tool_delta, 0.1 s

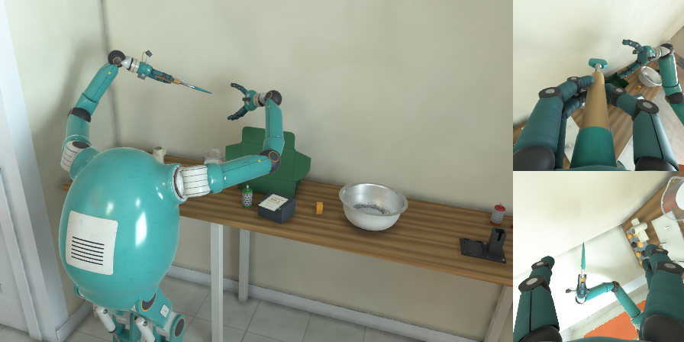R -85 636 1946, -74 27 61, -1 91 -43, 126, tips 0 -75 145, 12 74 147, -12 74 147. L -365 544 1956, 85 42 31, 45 -27 -85, 11, tips 0 15 145, 12 -14 146, -12 -13 146. Base. Camera 1027, 2 45 89, 100 -3 0

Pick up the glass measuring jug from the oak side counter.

R492514523489509488499t500500500i500499500m500500500 L498481460507499500489t500469481i500527486m500523489 B500500500
